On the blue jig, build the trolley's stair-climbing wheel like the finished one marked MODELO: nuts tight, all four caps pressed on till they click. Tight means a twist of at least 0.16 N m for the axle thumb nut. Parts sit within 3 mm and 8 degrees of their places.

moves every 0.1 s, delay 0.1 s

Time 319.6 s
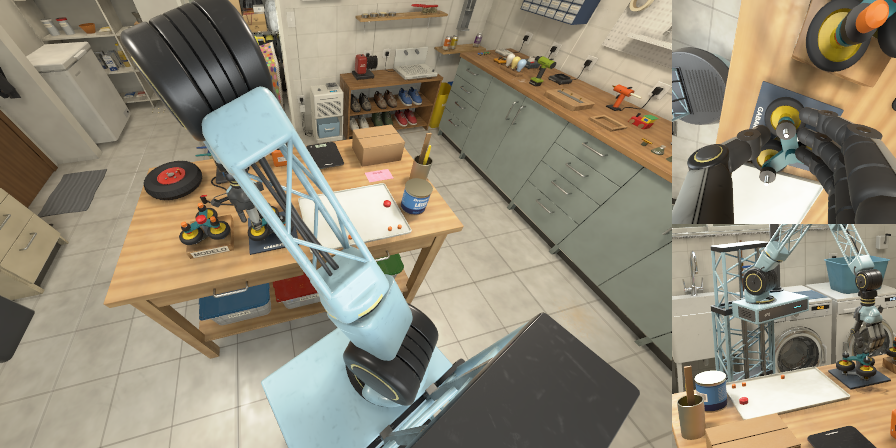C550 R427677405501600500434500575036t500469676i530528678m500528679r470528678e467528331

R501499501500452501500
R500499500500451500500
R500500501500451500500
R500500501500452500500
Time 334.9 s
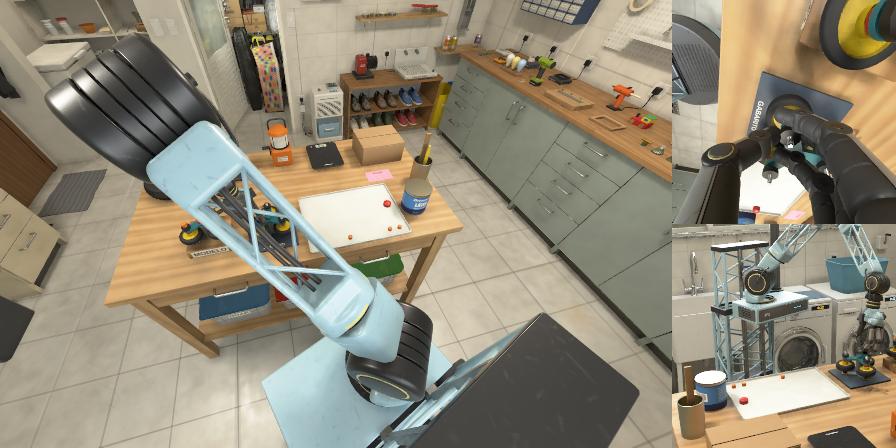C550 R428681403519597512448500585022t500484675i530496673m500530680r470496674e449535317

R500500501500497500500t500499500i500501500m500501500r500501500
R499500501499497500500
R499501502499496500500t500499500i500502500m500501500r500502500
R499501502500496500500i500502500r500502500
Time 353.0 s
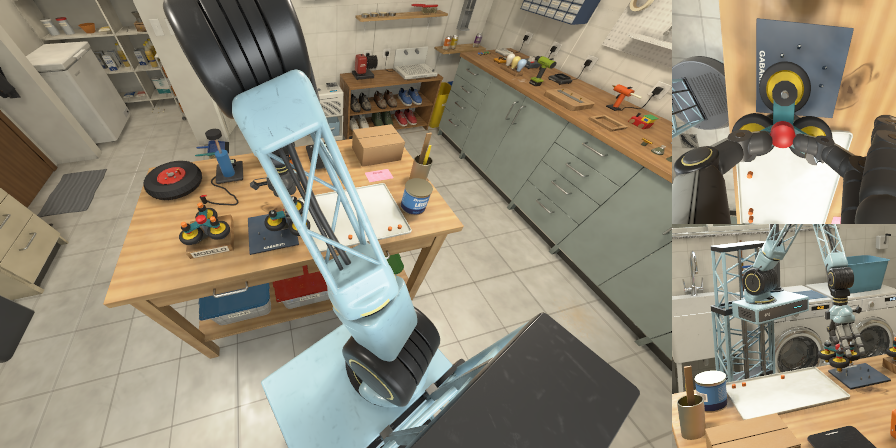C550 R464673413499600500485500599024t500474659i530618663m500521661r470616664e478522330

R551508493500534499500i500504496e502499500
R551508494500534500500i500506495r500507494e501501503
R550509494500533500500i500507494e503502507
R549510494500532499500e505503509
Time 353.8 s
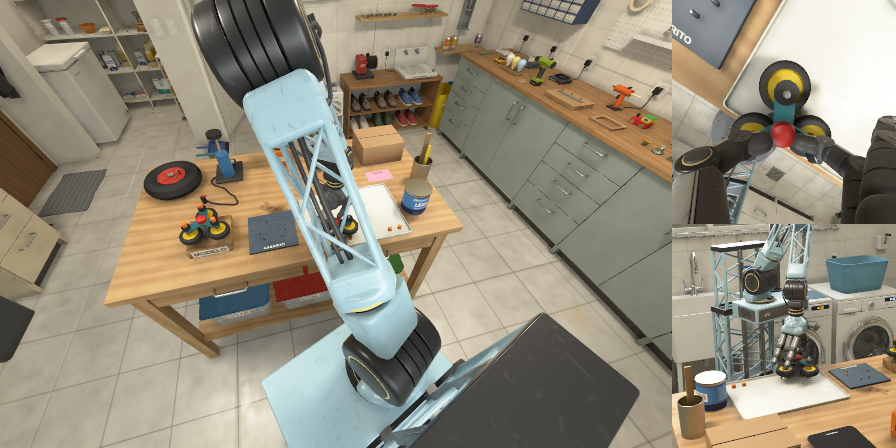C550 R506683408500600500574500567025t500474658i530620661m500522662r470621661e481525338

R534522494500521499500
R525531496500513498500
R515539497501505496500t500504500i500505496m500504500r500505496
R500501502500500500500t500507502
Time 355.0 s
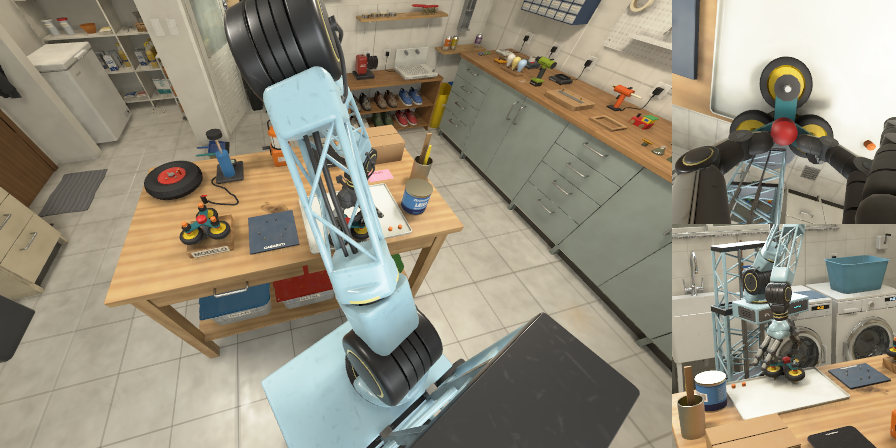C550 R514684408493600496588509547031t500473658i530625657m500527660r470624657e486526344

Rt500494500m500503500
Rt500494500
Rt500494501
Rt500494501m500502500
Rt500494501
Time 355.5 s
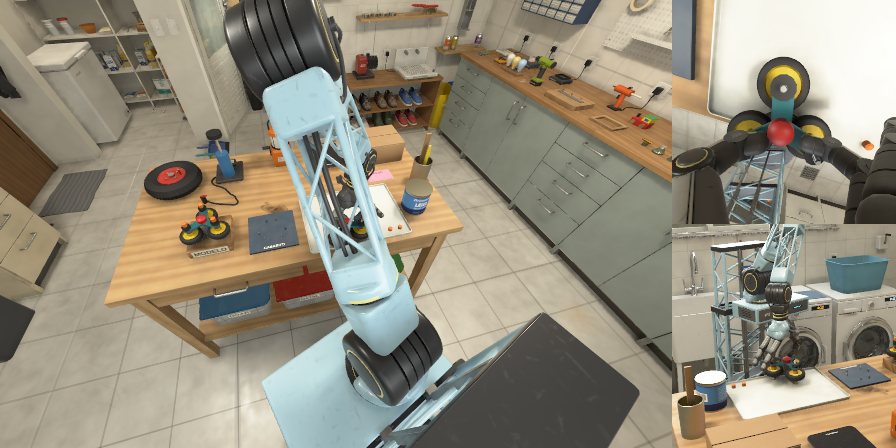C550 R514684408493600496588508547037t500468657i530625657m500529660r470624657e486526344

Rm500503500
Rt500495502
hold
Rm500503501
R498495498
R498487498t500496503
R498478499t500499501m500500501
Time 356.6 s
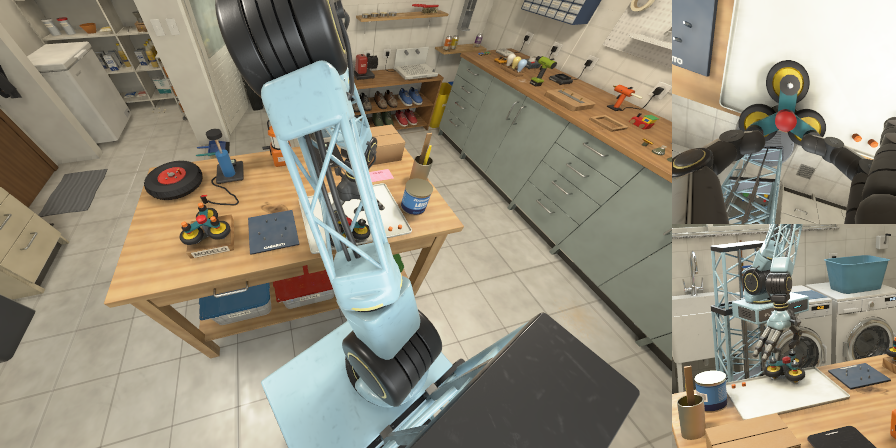C550 R513672407494600496582507557042t500466659i530625657m500531660r470624657e490519334

R492484498500467499500
R493491498499476500500
R497497500499490500500
R500500500
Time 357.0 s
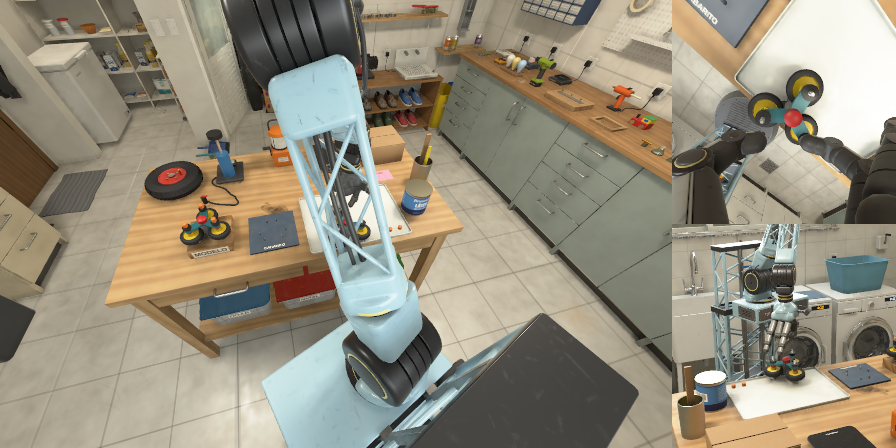C550 R511667407497600494554507584040t500467658i530625657m500531660r470624657e492517331

R500500500500500500500
hold
hold
hold
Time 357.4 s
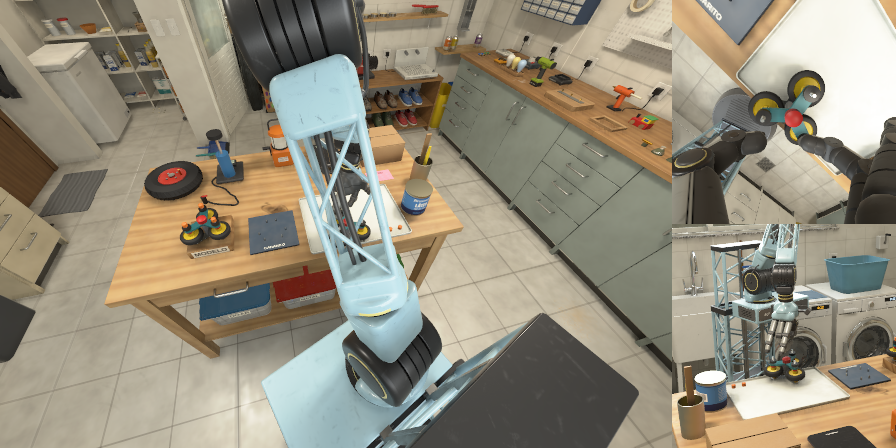C550 R511667407497600494553507584040t500467658i530625657m500531660r470624657e492517330

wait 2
Rt500499501m500501501
Rt500486508i500499501m500512506r500499501
Rt500457512i500497501m500546513r500497502
Rt500431504i500496502m500567507r500497501
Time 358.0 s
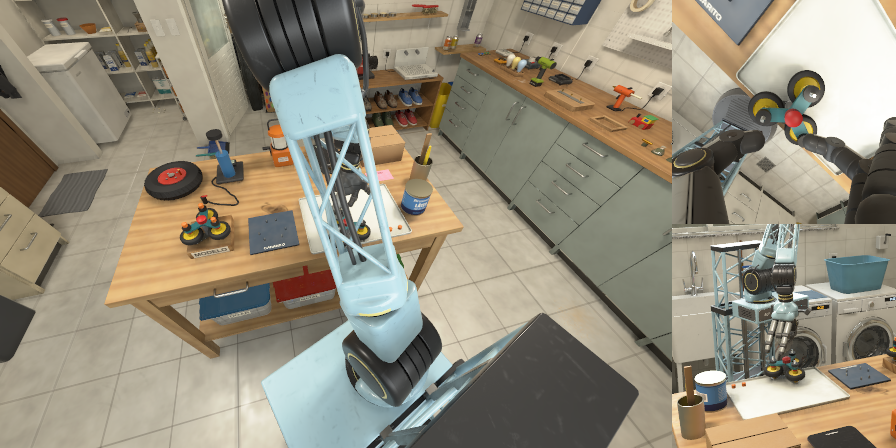C550 R511667407497600494553507584070t500453666i530623658m500547669r470623658e492517331

Rt500432492i500500499m500570492
Rt500453487i500498501m500545486r500497501
Rr500498501
Rm500508495
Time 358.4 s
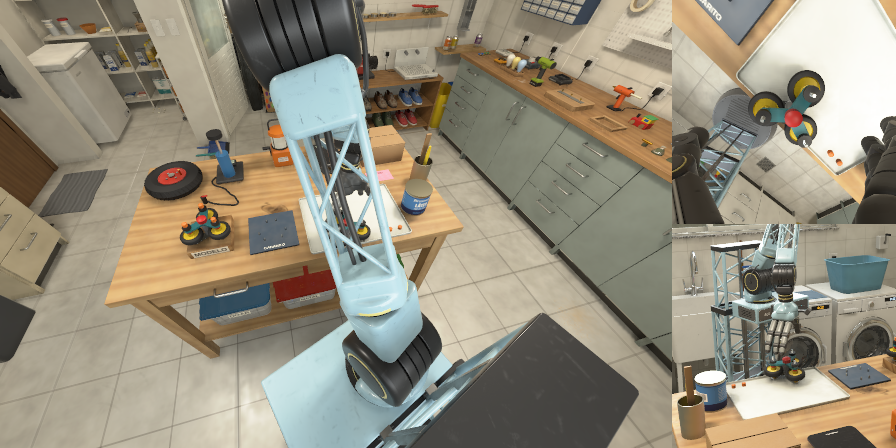C550 R511667407497600494553507584152t500387660i530620659m500616662r470619660e492517331

Rt500495496m500503498
Rt500495496i500499500
R500503500t500501502i500496502m500497502r500497502
R501511500500500501500t500506507i500493504m500493504r500493504
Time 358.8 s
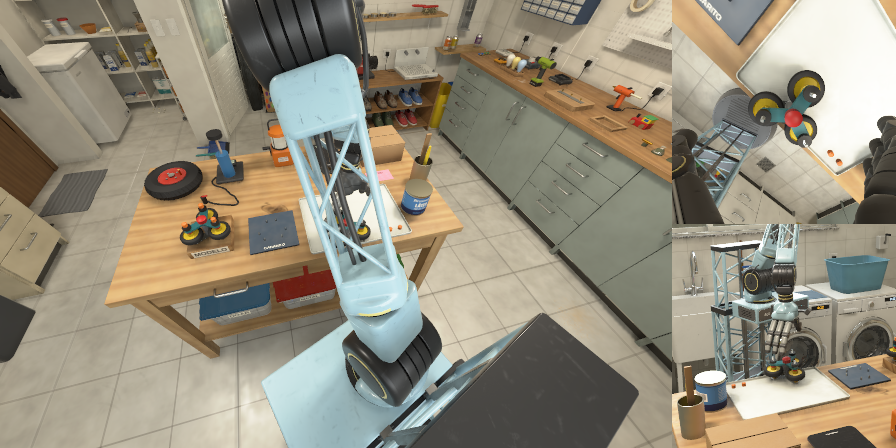C550 R511667407497600494553507584152t500382657i530618661m500618660r470618660e492517331

R502520501t500510509i500490506m500490506r500490506
R502524500500500501500i500489508m500489508r500489508
R500524498t500507506i500491507m500491507r500490507
R499524497t500506504i500494504
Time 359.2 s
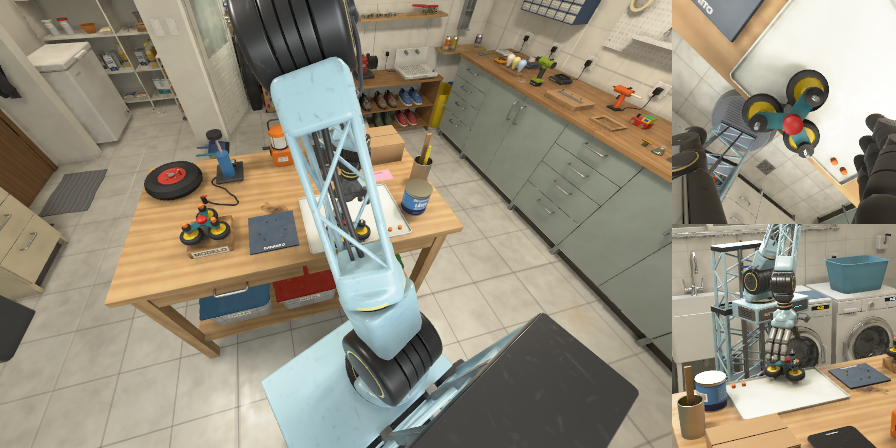C550 R511677406495600494553508584152t500391665i530606669m500606668r470606668e490521338

R498524498t500506504i500496502m500497502
R498524499t500503502i500498501
R499523498
R499521498
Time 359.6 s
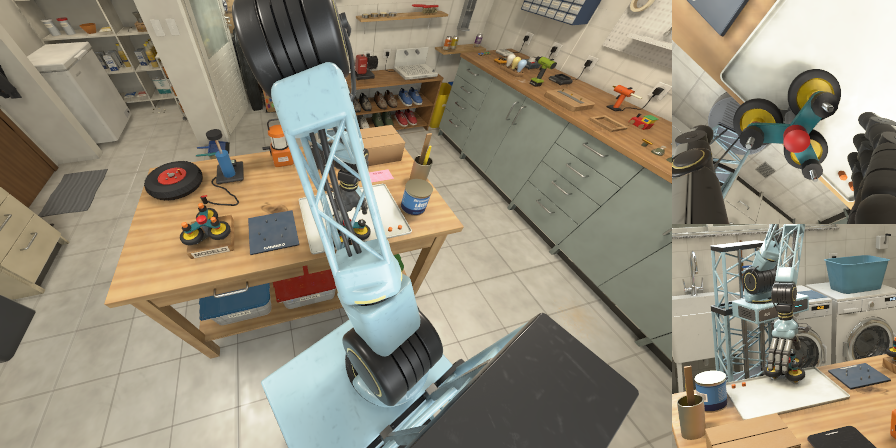C550 R511687406496600494553508584152t500395669i530603671m500603670r470603670e489526345

R499518498
R499514498
R500511498
R500510499
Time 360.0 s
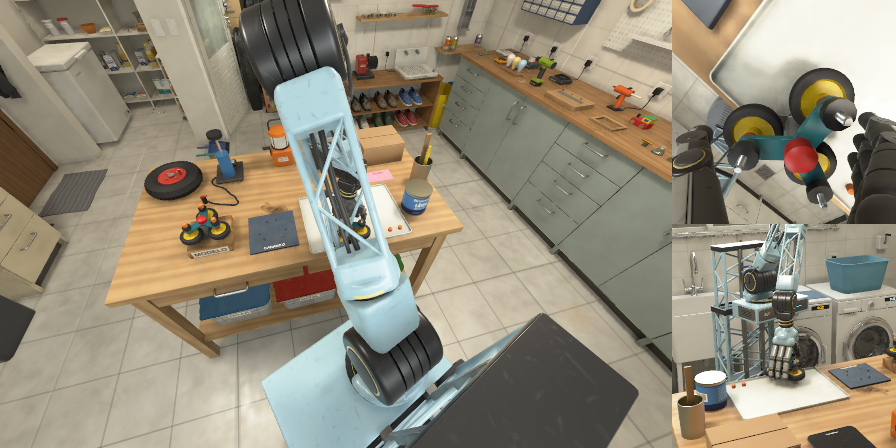C550 R510695405496600494553508584152t500395669i530603671m500603671r470603670e488529350

R499508499e496506505
R499504500
R500501500
hold
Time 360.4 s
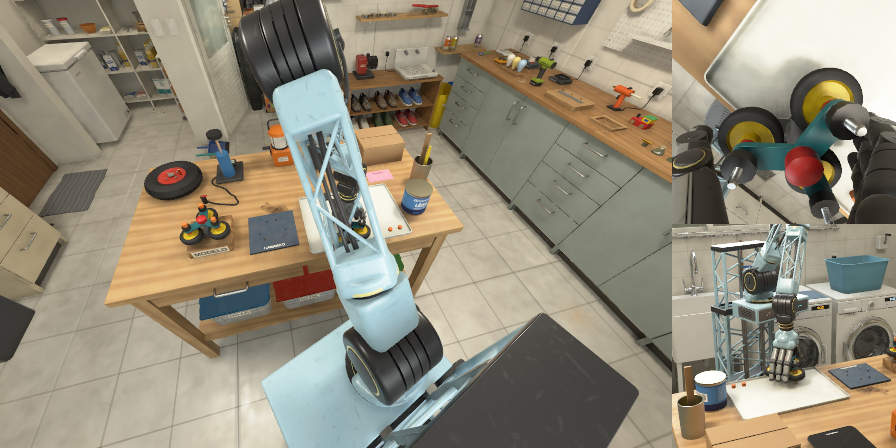C550 R510696405495600494553508584152t500395669i530603671m500603671r470603670e487530351

hold
Rt500505503i500497502m500496503r500498502
Rt500507504i500495503m500493504r500495503
Rt500507504i500495503m500493504r500494503
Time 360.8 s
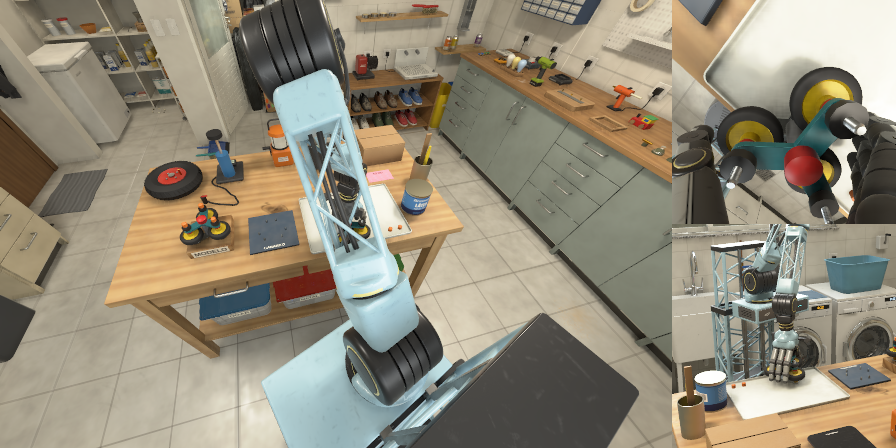C550 R510696405495600494553508584152t500398671i530600672m500600673r470601672e487530351

Rt500505503i500495503m500493504r500494504
Rt500504502i500496503m500495503
Rt500498499i500496503m500495503r500496503
R500500500i500495503m500495502r500494503
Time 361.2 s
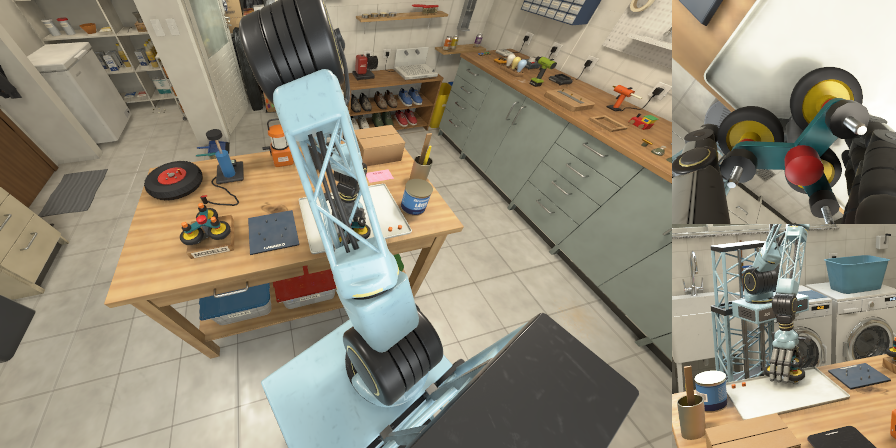C550 R510696405495600494553508584152t500401672i530595676m500592677r470595676e487530351

Ri500493502m500495501r500493502
Ri500493501m500495500r500493501
Ri500501500m500495500r500501500
Rm500495500
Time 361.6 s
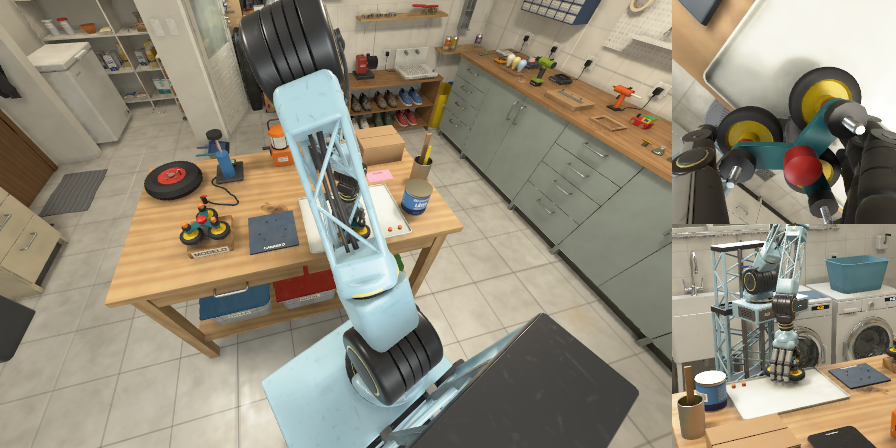C550 R510696405495600494553508584152t500399671i530590677m500586678r470590677e487530351

Rm500494500
Ri500501500m500495500r500501500
Rm500495500
Rm500495500
Rm500495500
Rm500495500
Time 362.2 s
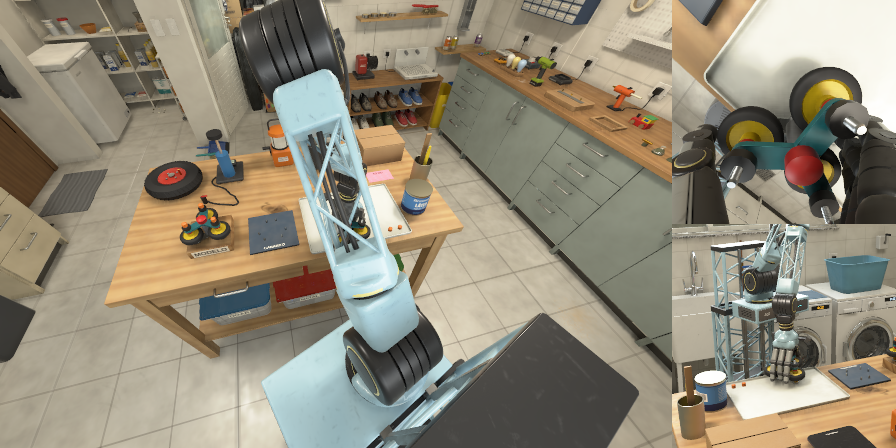C550 R510696405495600494553508584150t500399671i530594677m500573678r470594677e487530351

Rm500495500
Rm500495500
Rm500495500
Rm500495500
Rm500495500
Rm500495500
Rm500495500
Rm500495500
Rm500495500
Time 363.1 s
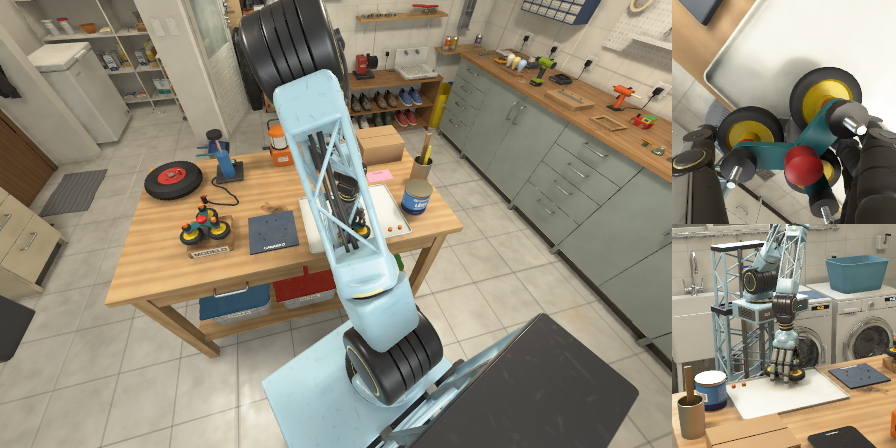C550 R510696405495600494553508584139t500399671i530594677m500562678r470594677e487530351

Rm500495500
Rm500495500
Rm500495500
Rm500495500
Rm500495500
Rm500495500
Rm500495500
Rm500495500
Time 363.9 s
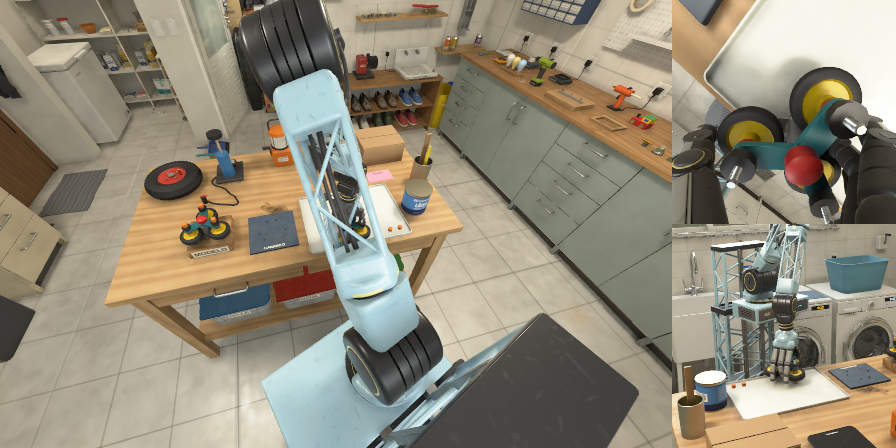C550 R510696405495600494553508584128t500399671i530594677m500551678r470594677e487530351

Rm500495500
Rm500495500
Rm500495500
Rm500495500
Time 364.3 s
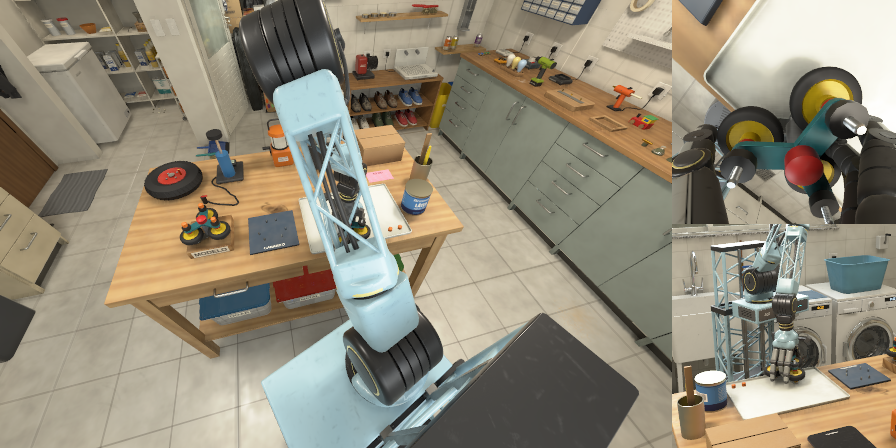C550 R510696405495600494553508584123t500399671i530594677m500546678r470593677e487530351

Rm500495500
Rm500495500
Rm500495500
Rm500495500
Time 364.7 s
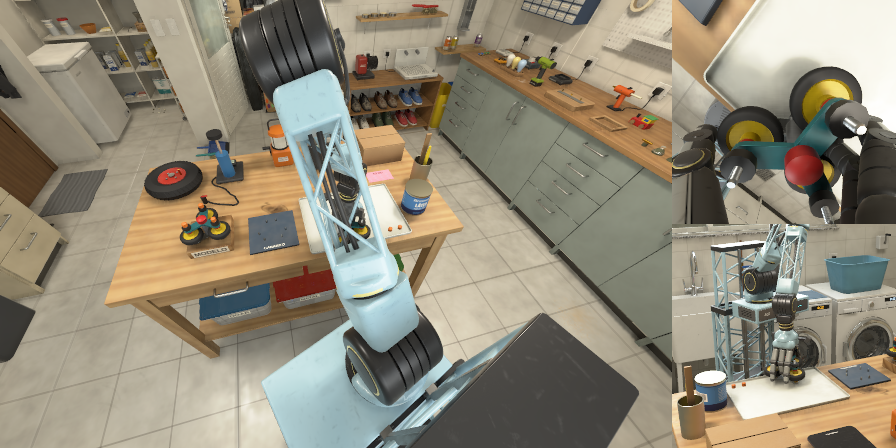C550 R510696405495600494553508584118t500399671i530594677m500541678r470593677e487530351

Rm500495500
Rm500495500
Rm500495500
Rm500495500
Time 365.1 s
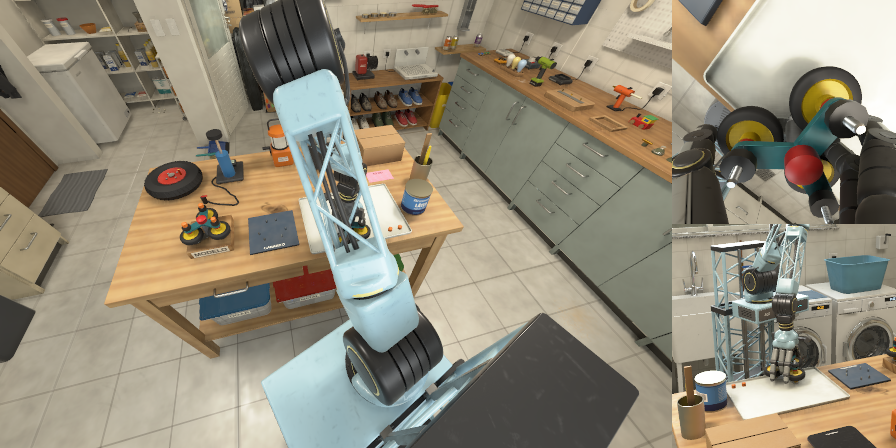C550 R510696405495600494553508584115t500399671i530594677m500537678r470593677e487530351

Rm500495500
Rm500494500
Rt500511505i500496501m500499499r500497501
Rt500517508i500493503m500496499r500493503
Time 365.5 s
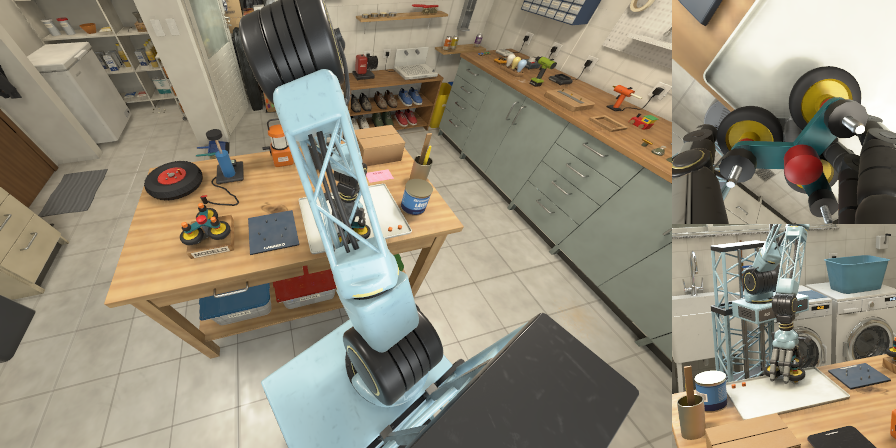C550 R510696405495600494553507584112t500400672i530593677m500536679r470593677e487530351

Rt500523509i500489504m500492498r500490504
R500498500t500528510i500485506m500486497r500486505
R500496501i500484505m500485496
R500494500r500486504
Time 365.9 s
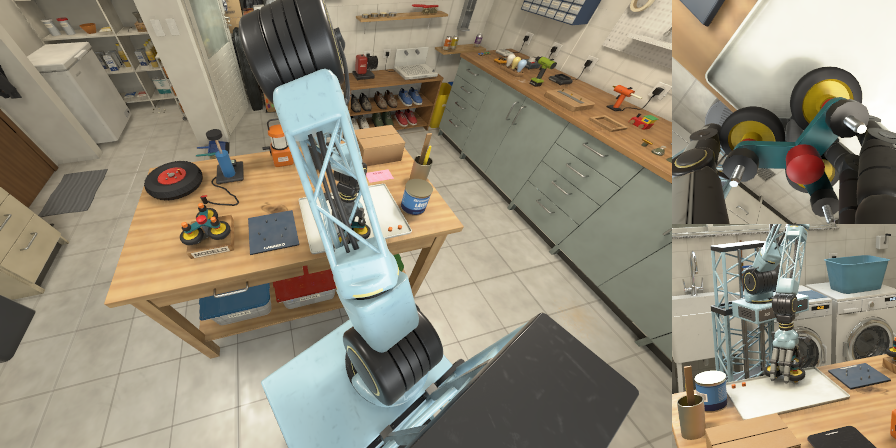C550 R510696405495600494553508584107t500406675i530591678m500537678r470591678e487530351

R500492500501500499500i500485505m500485497r500486505
R500489499503500498500i500487505
R499488499503500498500r500486505
R499488499503500498500t500525508i500486505r500485505
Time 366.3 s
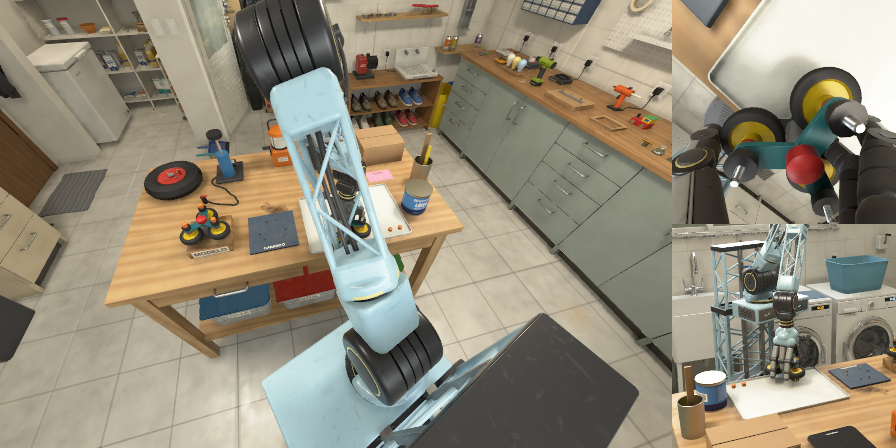C550 R510692404497600496553505584108t500405674i530591678m500536678r470591678e487527347

R499489499503500498500
R500489498503500498500
R500488498503500498500t500524508
R499488499503500498500
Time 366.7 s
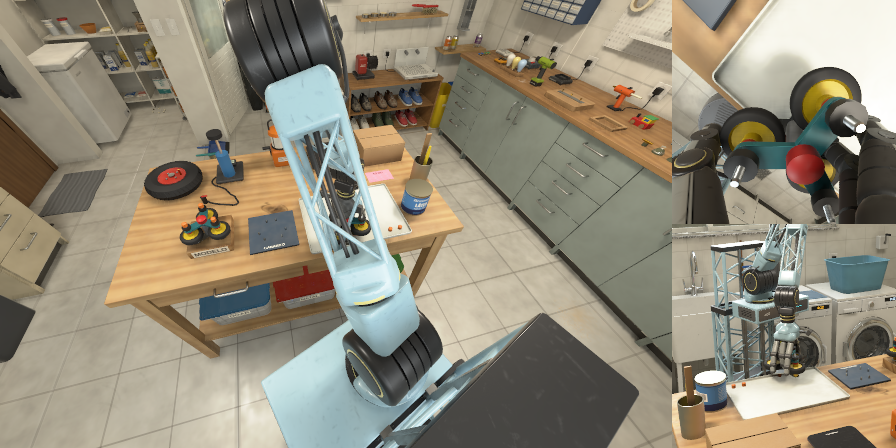C550 R509689404500600500554500584107t500406674i530591678m500536678r470591678e486524342

R499490499
R500494499501500499500t500524508
Rt500523508r500485505
hold
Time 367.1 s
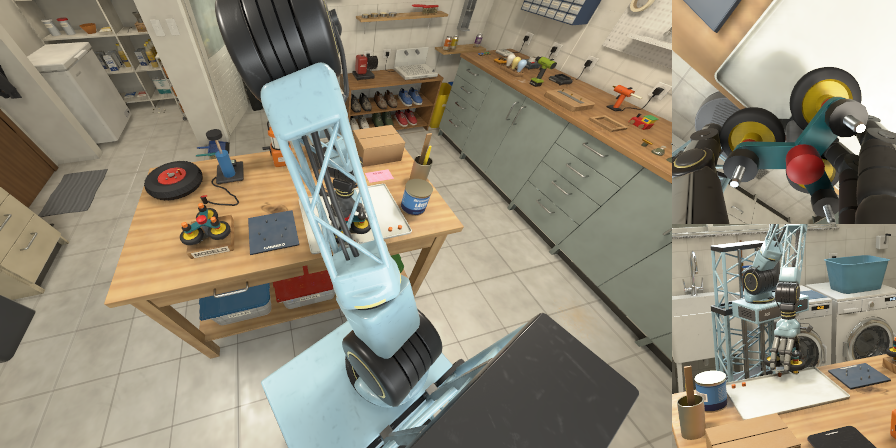C550 R509686404501600502554498584107t500406674i530591678m500536678r470591678e486523339

hold
Rm500486497
R500497500
hold
Rt500522508
hold
hold
Rr500485505
hold
hold
Rt500522508m500487498
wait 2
Rr500485505
R500498499501500500500
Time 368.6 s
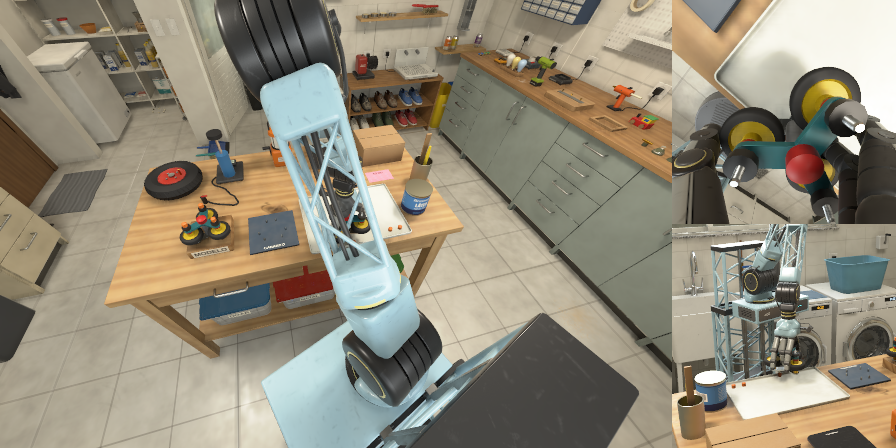C550 R509686404501600502553498584108t500405674i530590678m500536678r470590678e486523339

hold
R500497500t500521507
hold
hold
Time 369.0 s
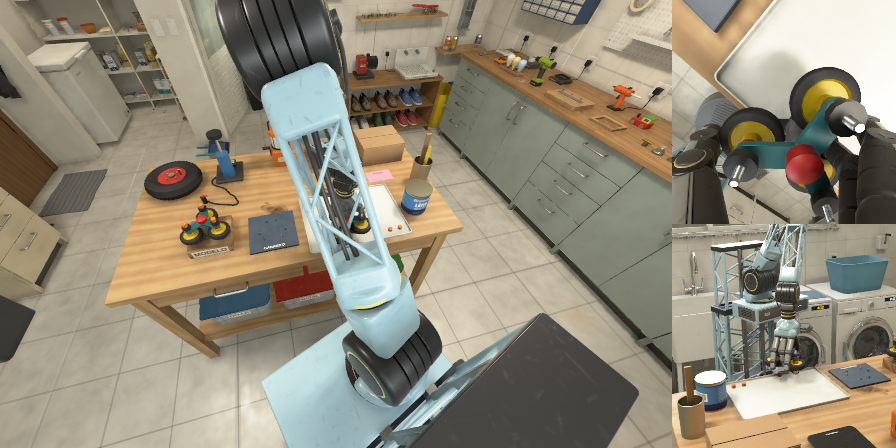C550 R509686404501600502553498584107t500405674i530590678m500536679r470590678e486523339

Rt500521508r500485505
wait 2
Ri500488504m500488498r500486505
hold
Rm500489498
Rt500521507i500488504m500489498r500486504
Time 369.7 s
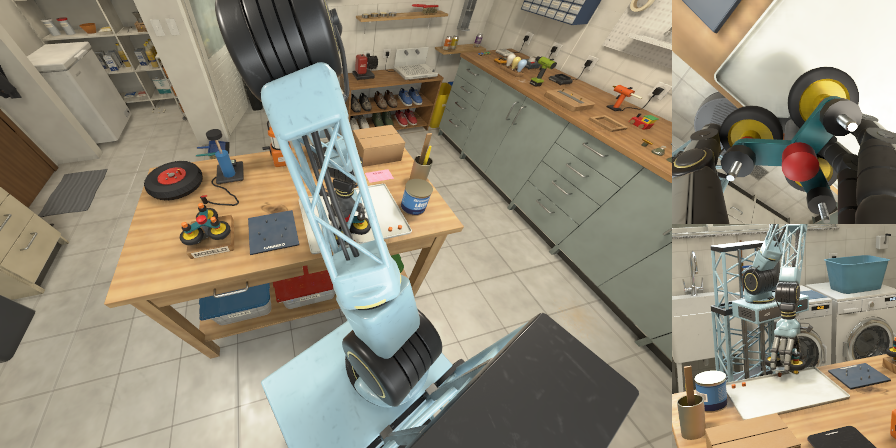C550 R509686404501600502554498584092t500414678i530584681m500529678r470581681e486523339

Rt500522505i500492502m500493498r500494501
Rt500519502i500494500m500489496r500497499
Ri500495499m500487496r500497499
Rt500516500i500495499m500482495r500496499
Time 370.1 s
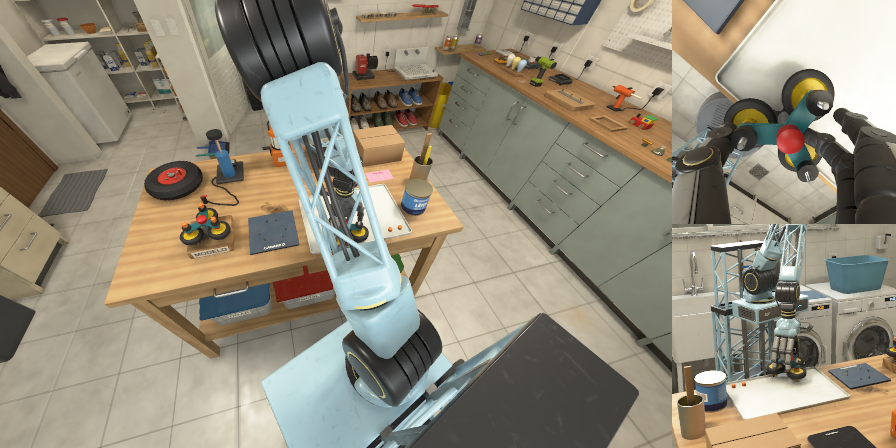C550 R509686404500600502554499584084t500425680i530573682m500533679r470573682e486523339

Rt500517500i500494499m500479495r500494499
Rt500518500i500494499m500477495r500494499
Rt500519500i500493499m500474494r500494499
Rt500520500i500494499m500471493r500494499
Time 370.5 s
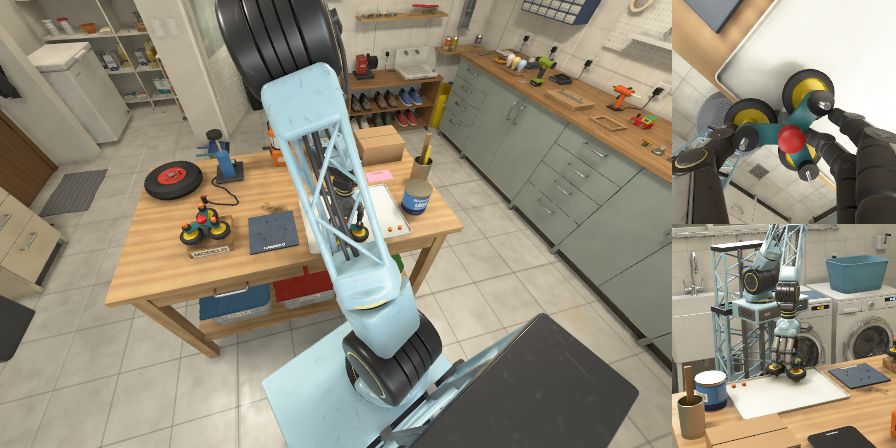C550 R509686404500600501554499584082t500428678i530565681m500533680r470566681e486523339

Rt500521500i500494499m500468492r500494499
hold
hold
Rt500520500i500499499m500467489r500499499
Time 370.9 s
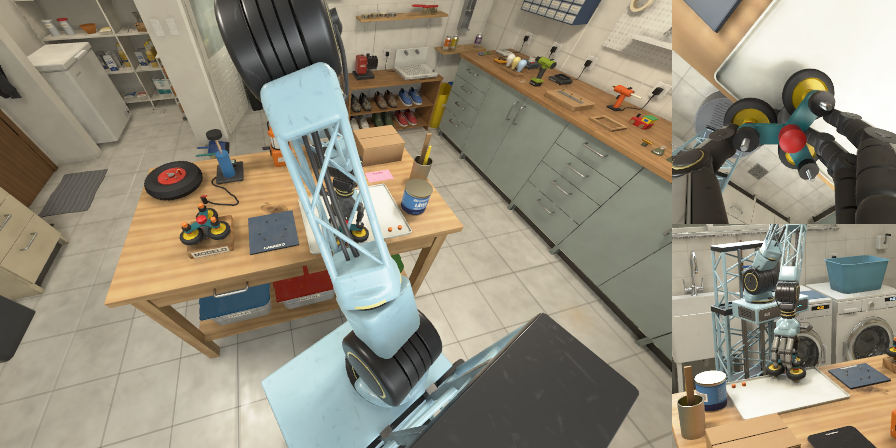C550 R509686404501600502553498584081t500430677i530559680m500534681r470560680e486523338

hold
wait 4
Rt500511501m500482495
Rt500502500m500496499
Rt500499500m500501500
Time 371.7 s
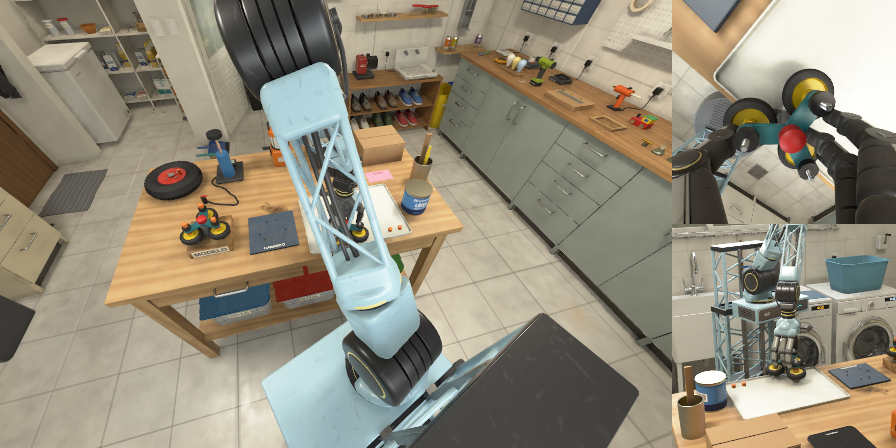C550 R509686404501600503553497584082t500429676i530559679m500534681r470559679e486523338

Ri500501500r500501500
Rt500499500i500502500r500502500
Rt500499500i500503500m500500499r500503500
Rt500496500i500505500m500503499r500505500
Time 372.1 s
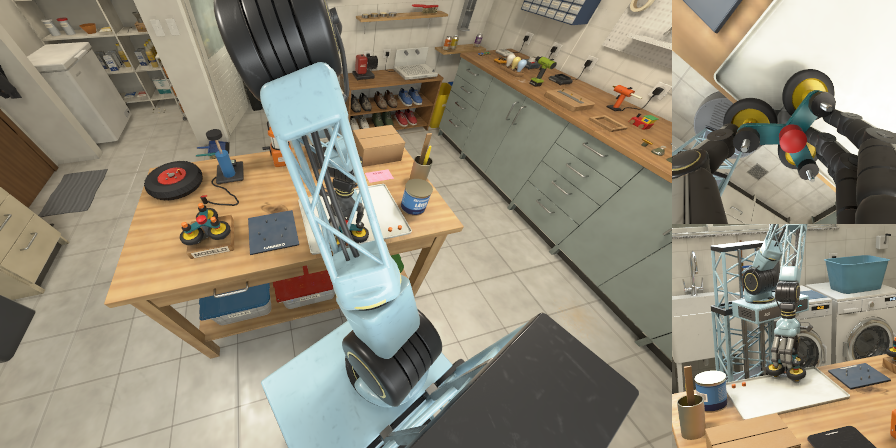C550 R509686404501600502553497584085t500428676i530560679m500536681r470561679e486523338

Rt500494500i500509500m500506498r500509500
Rt500492499i500512499m500511496r500512499
Rt500491499i500513499m500514497r500513499
Ri500512499m500516499r500512499
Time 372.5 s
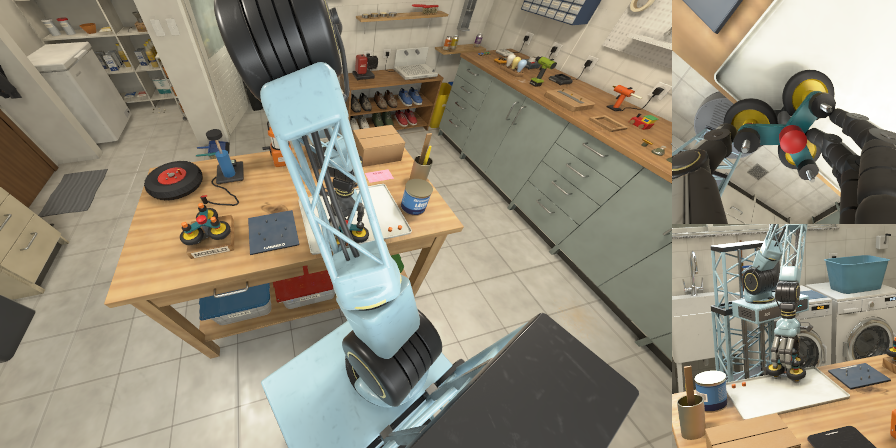C550 R509686404501600502553498584102t500421675i530573679m500546678r470573679e486523338

Rt500494499m500515500
Rt500493499i500503499m500513500r500503499
Rt500493499i500499500m500511500r500499500
Rt500495500i500498500m500511500r500498500
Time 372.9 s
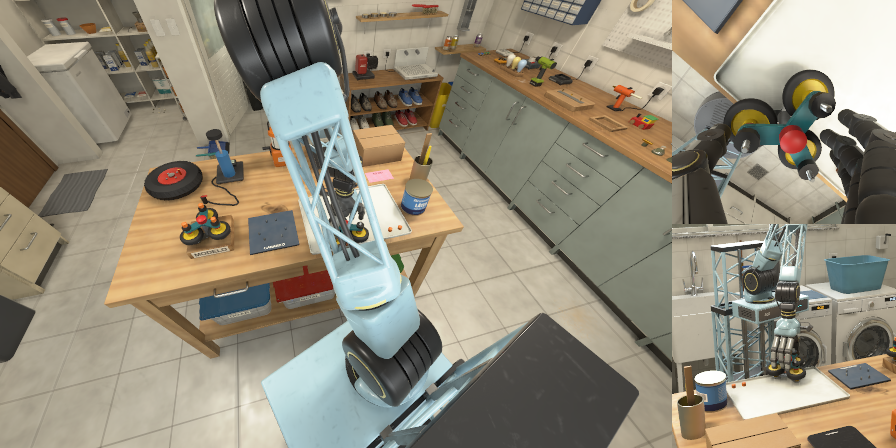C550 R509686404501600502553498584127t500413675i530579678m500564678r470579678e486523338

Rt500499500i500498500m500511500r500498500
Rt500501501i500497500r500497500
Rt500502501i500497500r500497500
Rt500502501r500497500
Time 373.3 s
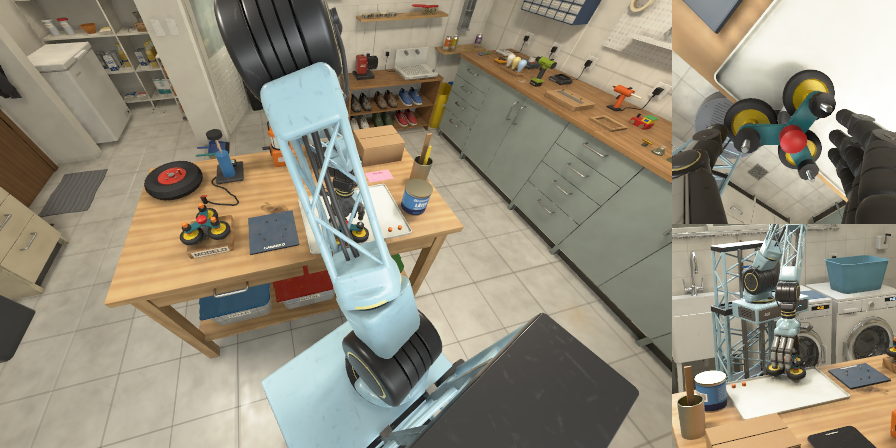C550 R509686404501600502553498584139t500412675i530576678m500574678r470576678e486523338

R500499500t500503501
Rt500503501
Rt500504501
R500501500499500500500
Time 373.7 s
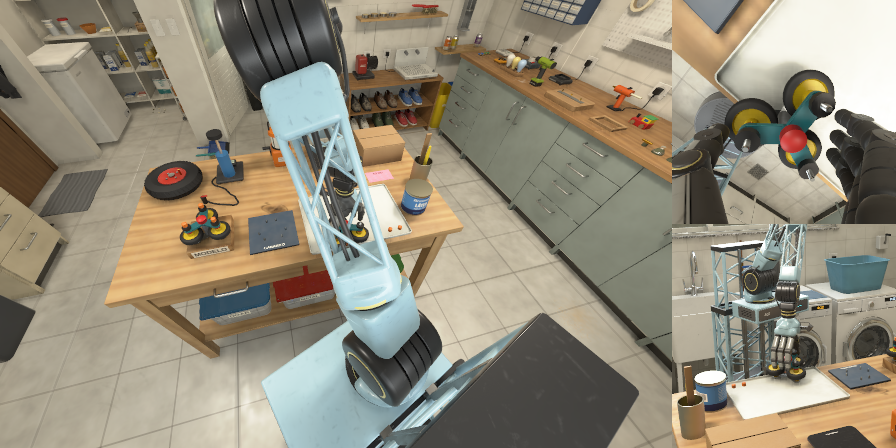C550 R509685404501600502553498584137t500414675i530575678m500574678r470575678e486522338

R499503499496501502500t500503501
R499505499494502503500t500503501
R499505499494502503500
R498504499495502503500
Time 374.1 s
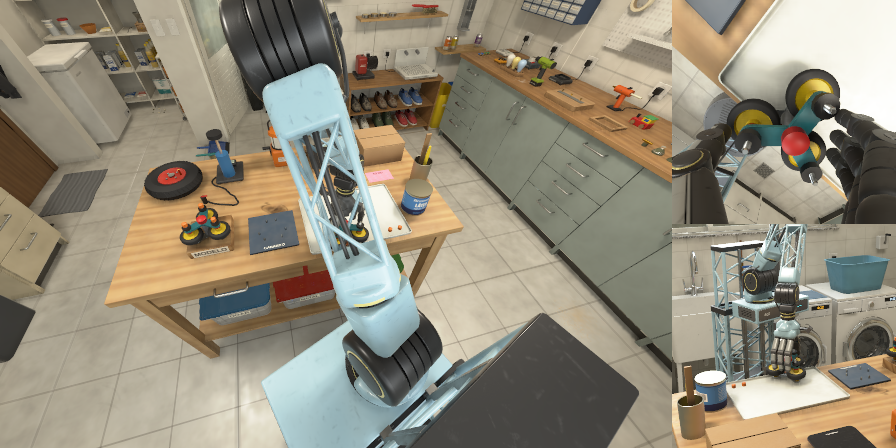C550 R509687403497600495555506583134t500417676i530575678m500574678r470575678e486525342

R499502499497501502500
Rt500499500
hold
hold
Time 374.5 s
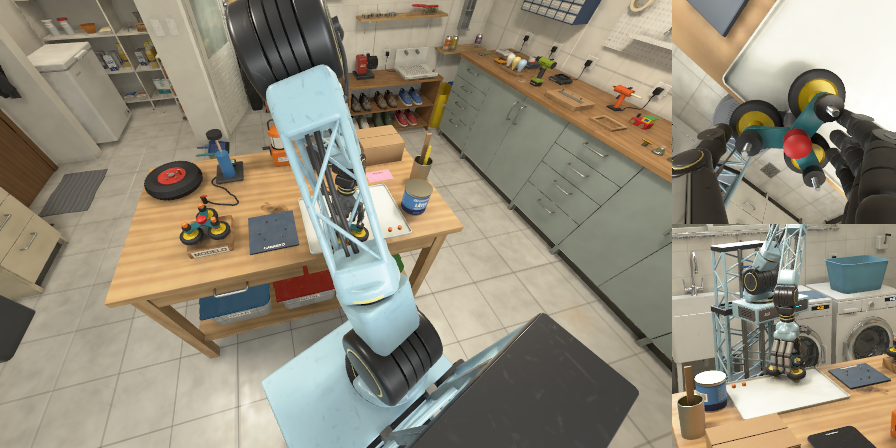C550 R508688403495600492556509582135t500416676i530575678m500574678r470575678e487526344

hold
Rt500501500
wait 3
Rt500505500i500497500m500498500r500497500
Rt500508500i500495500m500495500r500495500
Ri500495500r500495500
Rt500506500i500495500m500495500r500495500
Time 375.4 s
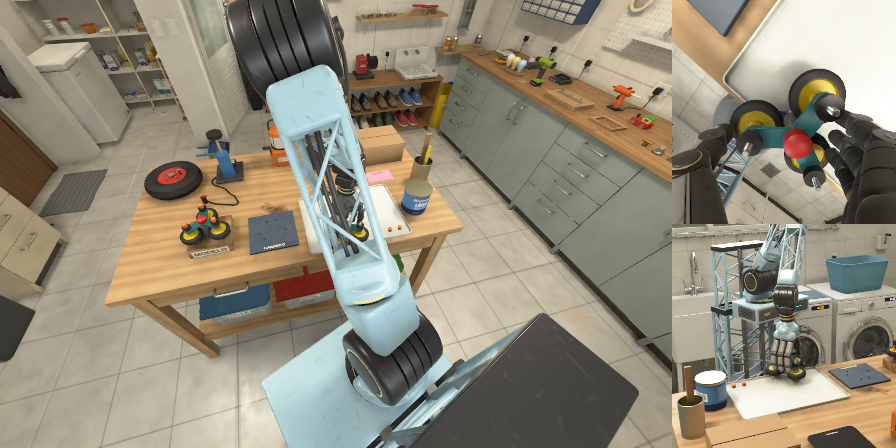C550 R508688403495600492556509582125t500422676i530571678m500570678r470570678e487525344

Rt500504500i500495500m500495500r500495500
Rt500504500i500495500m500495500r500495500
Rt500504500i500495500m500495500r500495500
Rt500505500i500495500m500495500r500495500
Rt500505500i500495500m500495500r500495500
Rt500505500i500495500m500495500r500495500
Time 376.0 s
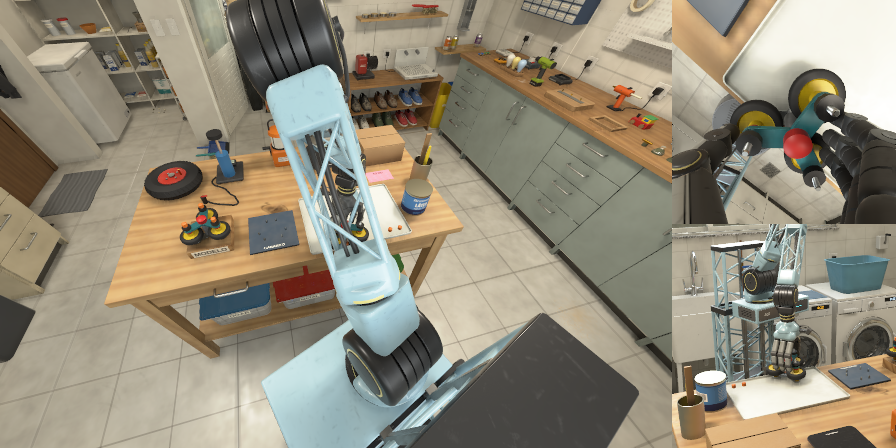C550 R508688403495600492556509582110t500428676i530562678m500562678r470562678e487526344

Rt500500499i500495500m500495500r500495500
Rt500499500i500495500m500495500r500495500
Ri500499500m500495500r500495500
Ri500501500m500495500r500500501
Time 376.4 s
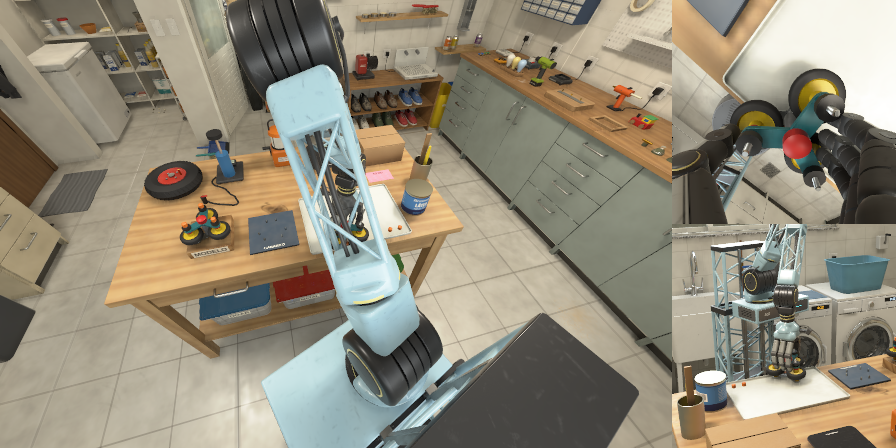C550 R509688403495600492556509582105t500428676i530559678m500557678r470558678e487526344

Rt500501500m500495500r500501500
Rm500495500
Rm500495500
Rm500495500
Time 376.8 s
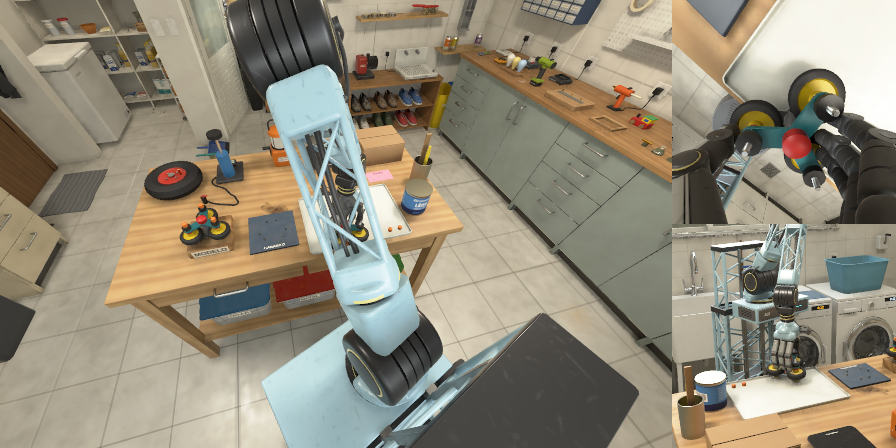C550 R508688403495600492556509582099t500428676i530560678m500551678r470558678e487526344

Rm500495500
Rm500495500
Rm500495500
Rm500495500
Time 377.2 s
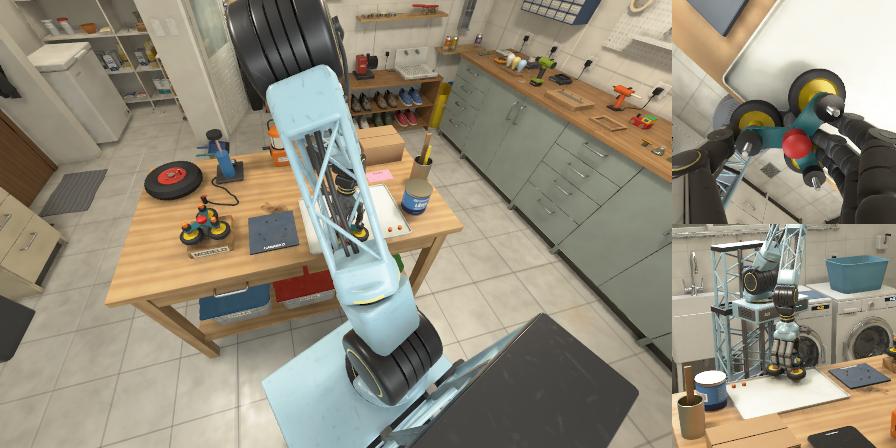C550 R508688403495600492556509582093t500429676i530560678m500545678r470558678e487526344

Rm500495500
Rm500495500
Rm500495500
Rt500512500i500497500m500499500r500498500
Rt500520500i500494500m500495499r500494500
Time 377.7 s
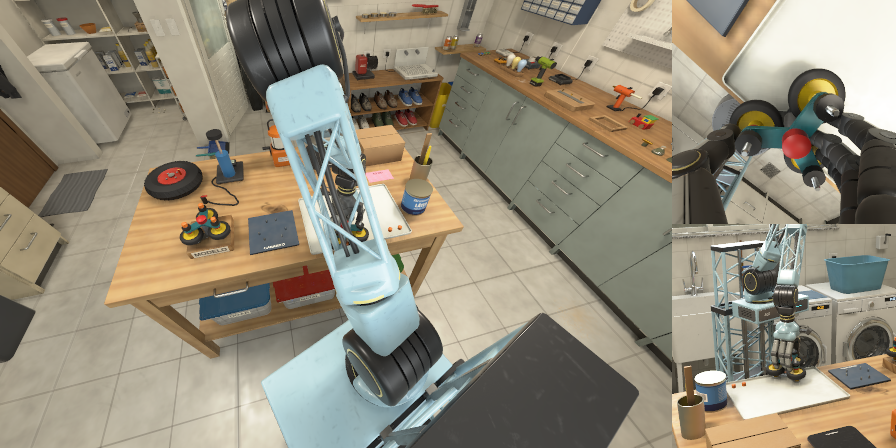C550 R509688403495600492556509582086t500430676i530560678m500540678r470558678e487526344

Rt500527499i500489500m500491498r500490500
Rt500526499i500487500m500488498r500487500
Ri500486500m500487498
R500499501t500526499i500484500m500485498r500485500
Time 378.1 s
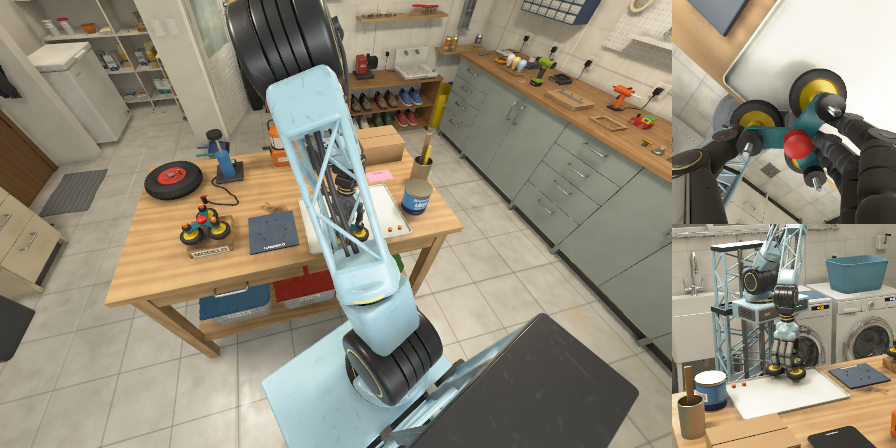C550 R508688403496600492556509583080t500437675i530558678m500540678r470556678e487525344

R500498501
R500497500i500485500
R500496500
R500494500
R499493499501501499500
R499492498502501499500
